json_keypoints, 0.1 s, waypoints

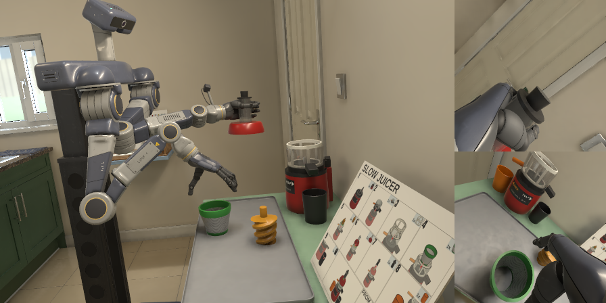R 377 -154 147, -1 0 -100, 98 18 -1, 96, tips 15 -23 117, 21 116 120, 4 117 118, -13 118 115, -28 115 95. L 536 174 388, 98 -17 0, -17 -98 -4, 5, tips 13 -28 121, 17 -52 123, 4 -45 121, -12 -50 122, -30 -52 108. Base. Camera 561 -1261 502, -11 97 -20, 99 9 -10
{"right": {"points": [377.6, -153.4, 266.7, 319.6, -164.1, 147.2, 433.7, -143.1, 146.3], "thumb": [14.8, -23.0, 117.1], "index": [21.0, 116.0, 119.6], "middle": [4.0, 117.4, 118.4], "ring": [-12.8, 117.5, 115.1], "little": [-28.1, 114.7, 94.6]}, "left": {"points": [418.2, 194.7, 387.4, 534.2, 161.5, 387.1, 538.5, 186.5, 388.2], "thumb": [13.4, -28.1, 121.5], "index": [16.9, -51.5, 123.4], "middle": [4.3, -45.3, 120.8], "ring": [-12.3, -49.6, 121.7], "little": [-29.8, -51.6, 107.5]}, "base": [0.0, 0.0, 0.000]}

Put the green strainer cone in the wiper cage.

{"right": {"points": [377.8, -152.0, 267.1, 319.4, -161.9, 147.7, 433.7, -142.3, 146.5], "thumb": [14.2, -24.0, 116.4], "index": [20.8, 120.0, 116.6], "middle": [4.0, 117.1, 118.9], "ring": [-12.7, 117.4, 115.6], "little": [-28.0, 114.9, 94.6]}, "left": {"points": [417.7, 195.4, 387.3, 534.5, 166.1, 387.2, 537.7, 185.8, 388.0], "thumb": [12.1, -50.1, 115.5], "index": [20.0, -35.7, 117.1], "little": [-26.2, -48.9, 106.8]}, "base": [-0.2, 1.3, 0.000]}
